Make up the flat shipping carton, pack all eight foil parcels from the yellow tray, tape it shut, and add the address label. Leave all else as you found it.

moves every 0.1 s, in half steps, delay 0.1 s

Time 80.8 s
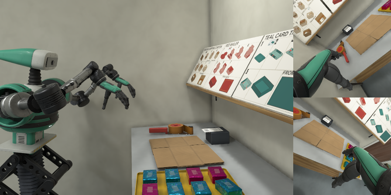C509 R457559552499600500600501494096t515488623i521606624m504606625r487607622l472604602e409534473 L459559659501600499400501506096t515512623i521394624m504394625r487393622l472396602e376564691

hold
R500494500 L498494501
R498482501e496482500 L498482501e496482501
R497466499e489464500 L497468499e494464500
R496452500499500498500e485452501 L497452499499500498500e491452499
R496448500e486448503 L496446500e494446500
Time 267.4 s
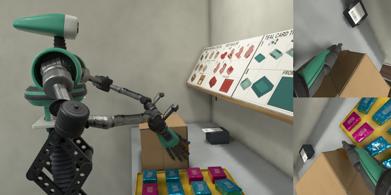C509 R524596527519530593563569465028t556604574i526640602m504653602r482645597l460623585e435547438 L522596590528528408441430461029t556396574i526357597m504347602r483355598l460377585e423538663

R460496507507498433500 L474492499501506435500
R463498505507498438500 L476492481498504439500
R468500501507500444500 L471496474500502442500
R469502503506502449500 L468500478499498447500
R470502505505504451500 L468504482499494451500
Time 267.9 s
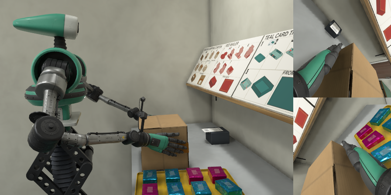C509 R515594528529511595591526469028t556604574i526640602m504653602r482645597l460623585e410563445 L514593586536511407411474463029t555396574i526357597m504347602r483355598l460377585e404558658

R471506507505504456500 L468508484500492455500
R472506511504504460500 L470508483502492459500
R483504517504504475500 L483506478499496475500e472538453
R496502523 L497504474499498492500e490524467
R501502525 L504502475
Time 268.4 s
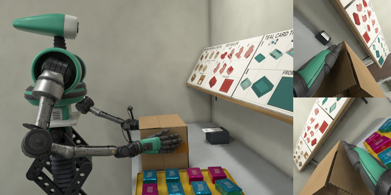C509 R509594532533500594594500467028t556604574i526640602m504653602r482645597l460623585e399572459 L508594581541500409409500459029t555396574i526357597m504347602r483355598l460377585e393570646

R501504521 L502504478
R499500520500500500500 L501500480
R497498520i500502497m500501498 L500498478i500501501
R500490517501498502500i500501498 L501490480i500502503m500502503
R500480513500496506500i501500499m500499501r500498502 L501480485498504505500i500502503
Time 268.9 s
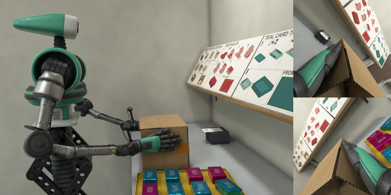C509 R510593536535500593593500465032t556604574i526645595m504656598r482647595l460623584e398575463 L509593578543501410410500457032t555395573i527354593m504344598r482353595l460377585e392573642

R504468511500496513500m500497504 L506470487499504513500i501503504m500504505r500503503
R508464510500496522500r501496504 L510464488500504522500t501501502i501504505r500503504
R512462510500494528500i501499500m501495505 L514464491497506527500r500504504
R515464511499494532500i501498500m501495506l500499502 L515466490497506531500i500504505m500505506r500504504
R517466511500494534500m501495506 L517468489498506535500t501502502i500505505m500506506r500504504
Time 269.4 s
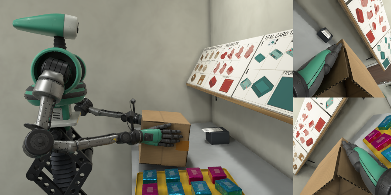C509 R513586536535509593591520464032t556604574i527646594m504656599r482647594l460624584e402571455 L512585578543508410412480456031t555396574i527354594m504344599r482354596l460377585e393571645

R519468510501494536500i501499498 L519470489498506539500i500505505m500506507
R523470511500494540500m500494507r501496505l501497503e587454448 L524472489496506542500t501501501i500505506m500506507r500504504
R526474512499494543500i501498501m500493508l501496504e596450453 L526476490497506544500t500500501i500505506r500504505
R527482509500494545500i500498503r501496506l501497503e592452468 L528484489498506546500
R527488509502496546500i499498504m501492509r501495506l501499502e584460484 L530490489496506546500m500506506
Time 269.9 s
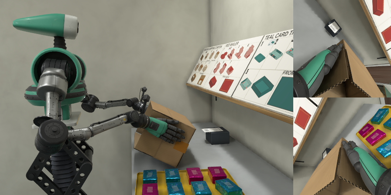C509 R519580536529523593577552463031t556604574i528644593m504655599r482647595l460623585e422561445 L519580578538522410427448456030t556397575i527356596m505346601r483355598l460377585e406566648

R529494508502496546500i499499503r501494507e577470501 L530496489494506547500t502501500m500506506r499503503
R531502508500494547500i499499503m501492509r501495506l501499501 L530502489494506547500i500505505
R531508510502494546500m500492509r501494507 L530510489494506547500t501500499i500505505
R529516510502496546500i500500501m500492509l500499501 L530518489494504547500t499499499
R528522511502496544500i500499502m500492508r501495505l500500499 L530522489493504545500
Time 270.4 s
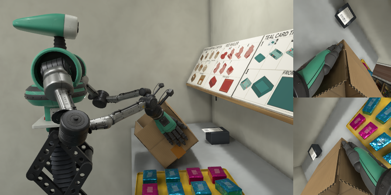C509 R527583536517534592548579462030t556604574i527644596m505654602r482645598l461621587e440557449 L527583578525534409455421458030t557397575i527357597m505347602r482356598l460377585e425560644

R528526511503498544500 L528526489493504543500m499505506r500502503
R528530511505498541500i500499501r501496505l500501498 L526530490494504541500
R524532512504498539500r501496505 L524532489493504539500
R521534511504498535500i500500499r501496504l500501497 L522534490494502536500
R519534510504500533500l500502496 L519534489495502532500m499505505r500503503
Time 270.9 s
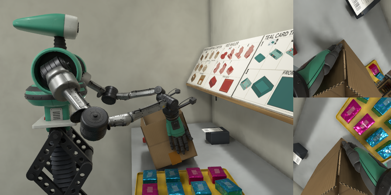C509 R534592537503539592517591461029t556604574i527643597m505653602r483644599l461621588e453557461 L533592578511539409487409460029t556396574i527357597m505347602r482355598l460377585e441552632

R515534511504500528500r500498502l500502495 L515534488493502526500i500504505e549460449
R511532511506500521500r500496504l499503494 L511534489493500522500e544462452
R504526511505500513500m499493507r500496504l499503495 L507524491494500513500r500502501
R499516509i500500501l500500501 L501514491
R500504500506500500500l500500502 L498504501i500503503r500501501
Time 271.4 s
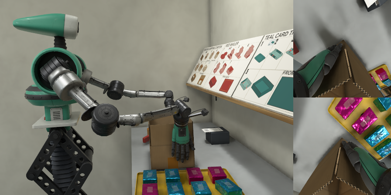C509 R537600537496540592501592460030t556604574i527644596m504653601r482645597l460625582e459556468 L536599578504539408502408461029t556396574i527357598m504347602r482356598l460377585e450545622

R500498487l500498503 L496502512i500503503r500502503
R501496474m500493507l500499501 L497502527r500499500
R502498465m500496504r501500500 L497502537r500498498
R501500474m500503498r500503497 L498500529i500497497m500497497
Rm500506495r500504496 Li500497496m501496496
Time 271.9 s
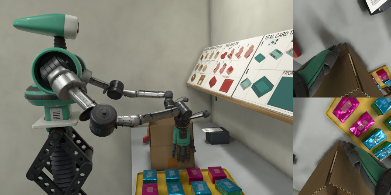C509 R537600531496538593502593462027t556604574i527644597m504648608r483642600l460623585e457556466 L536600585504537407501407463026t556396574i527360600m504350606r482356598l460377585e449545624

R499500498m500506494 Li500497497m501496496
hold
hold
R500498500
R495488498 L495480504
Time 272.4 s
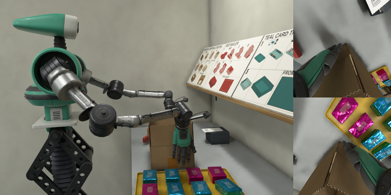C509 R537600530496537593501593463030t556604574i527644597m504654602r483645598l460623585e457556466 L536600585504537407501407463030t556396574i527356597m505346602r482355598l460377585e449545624

R488466492499498498500 L483442511501504497500i500500499
R480452486501494497500 L478426521505512490500
R476450481502490495500 L481444530507528478500
R471454474503484490500 L491466533508540471500
R466460466505476485500 L499480532510542469500
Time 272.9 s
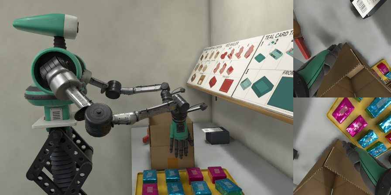C509 R531589526491537593508593464030t556604574i527644597m504654602r483645598l460623585e454554458 L531587591493542410481411460030t556396574i527357596m505346602r482355598l460377585e445545635

R464466460508470482500 L501488532510542469500
R461474459508466480500 L499490532511542468500
R461478459507466478500 L499488532511542468500
R460480462507468478500e467482457 L499488532510542469500
R459482464507468478500 L499488530510542469500
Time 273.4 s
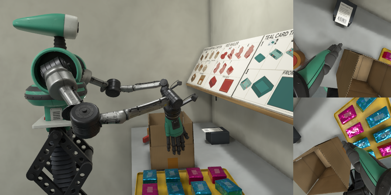C509 R520582515472535589536590476030t556604574i527644597m504654602r483645598l460623585e445550446 L531584600474556421441426467030t556396574i527356596m505346602r482355598l460377585e443543639

R459486464506468476500 L499488530511540468500e488492524
R457488465505470473500 L497488531511540468500e488492524
R454490468504472471500 L497490531509542467500e487496522
R452492473502472471500 L497490531510542469500i500500501
R450496476500474472500 L497488531511542468500
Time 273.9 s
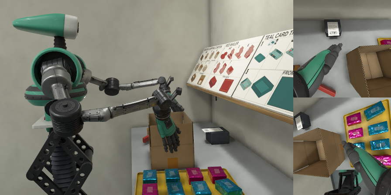C509 R507579506458541581562578493030t556604574i527644597m504654602r483645598l460623585e433544436 L530582609466573440413452491030t556396574i527356596m505346602r482355598l460377585e440541645

R455498476495474470500 L497486531511542466500
R462502478491476469500 L495490532510540469500
R470506481487478471500 L494490530510540469500
R474510486485480471500 L494490530510542469500i500500499
R477514489482482470500 L495490532511542468500
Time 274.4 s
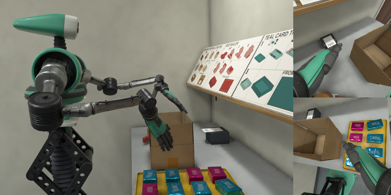C509 R497581500457561566582557502030t556604574i527644597m504654602r483645597l460623585e421538429 L529579619472587460405480524030t556396574i527357597m505346602r482355598l460377585e436541650

R480518492481482471500 L495490532511542468500
R484524497477484472500 L494490530510542469500
R488528502475486473500 L492490531510542469500
R489530506473486474500 L493490533511542468500i500500501
R490532508472488476500 L493490533511542468500
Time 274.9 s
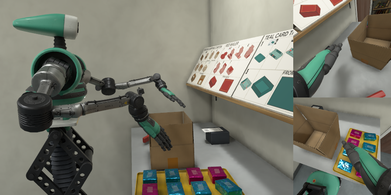C509 R494589498468584544594534505030t556604574i527644597m504654602r483645597l460623585e415538428 L528577628489597478419504559030t556396574i527356596m505346602r482355598l460377585e433541653

R491534510472488476500 L493492533510540469500
R494536513472488476500 L493492533510542469500
R494536513471488479500 L493492533510542469500i500500499
R495532510474488482500 L493492533510542469500
R496528508477490485500 L494494530510538471500i500500499
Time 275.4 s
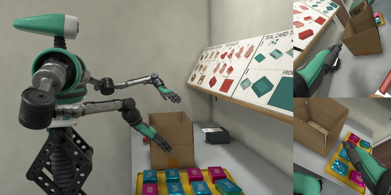C509 R493598500481596519598518508030t556604574i527644597m504654602r483645597l460623585e417536428 L528575636511599487448517583029t556396574i527357597m505346602r482355598l460377585e431541655

R496524508480492486500 L495494526508532476500
R496518508484494491500 L496496518507522485500
R497508503492496496500 L498496507504510492500
R500502500
hold
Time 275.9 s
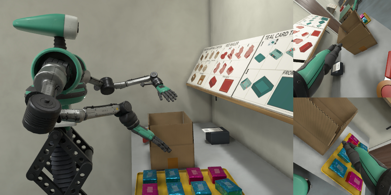C509 R492603501488599505599511513030t556604574i527644597m504654602r483645597l460623585e419540430 L527574641524596489469519593030t556396574i527357596m505346602r482355598l460377585e430541656

hold
L500500500
Li500500501
Lt509506503i499504505m500502502
Lt522530519i497513514m500511510r501505505l501501502
Lt516559537i495527522m499526518r503514513l503506507
Lt484583545i496528520m499538519r504525518l507511512
